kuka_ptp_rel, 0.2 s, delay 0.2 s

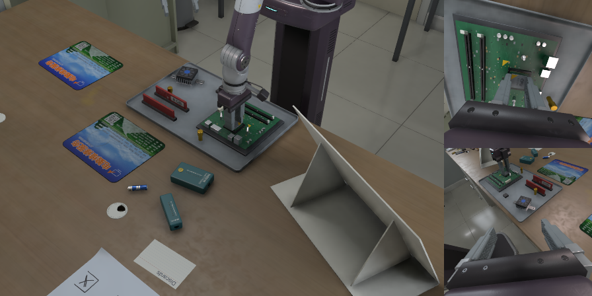R joints 57 26 34 127 68 51 -9, 275 -222 157, 40 70 -59, 88 -48 2, 94. L joints 4 49 16 95 -1 19 -88, 463 216 39, 0 0 -100, 100 9 0, 30. Torso joints 696. Base. Camera 1269 980 1002, -51 -51 -69, -71 70 0

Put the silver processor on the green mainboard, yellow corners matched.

L: PTP_REL {A1 0.05, A2 0.05, A3 -0.06, A4 -0.08, A5 0.02, A6 0.21, A7 -0.11}
L: GRIP(39.9)
